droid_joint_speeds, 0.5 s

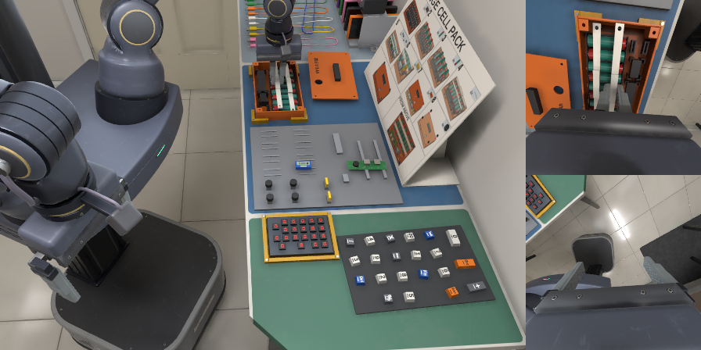R joints -20 -4 -16 116 -23 70 12, 327 -262 277, 0 0 -100, 0 -100 0, 110. L joints 48 23 6 119 -37 29 -74, 300 432 53, 0 0 -100, -89 -46 0, 11. Torso joints 541. Base. Camera 629 -432 777, -25 58 -77, 92 40 1

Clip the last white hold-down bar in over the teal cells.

[0.00, 0.00, 0.00, 0.00, 0.00, 0.00, 0.00, 0.00, -0.02, 0.08, -0.05, 0.00, -0.06, -0.08, 0.05, 1.00, 0.000, 0.000, 0.000, 0.000]
